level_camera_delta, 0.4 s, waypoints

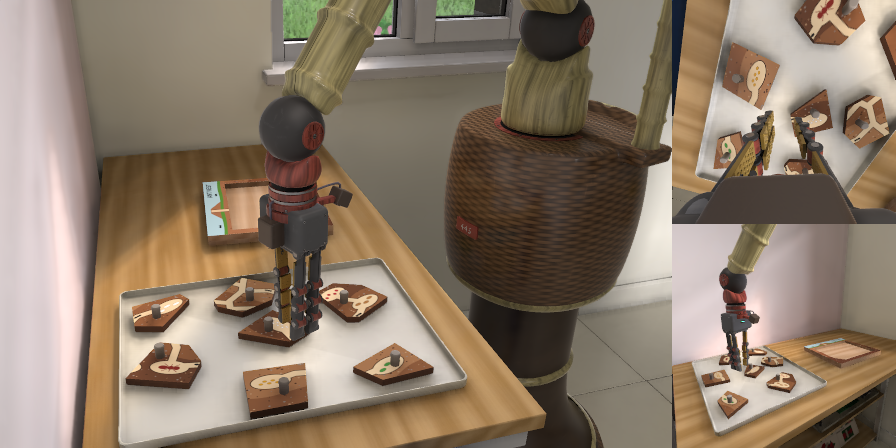R -54 527 787, 0 100 0, -65 0 76, 32. Base. Camera 594, 0 44 90, 100 -1 0

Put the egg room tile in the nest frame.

R457506539 B500500500
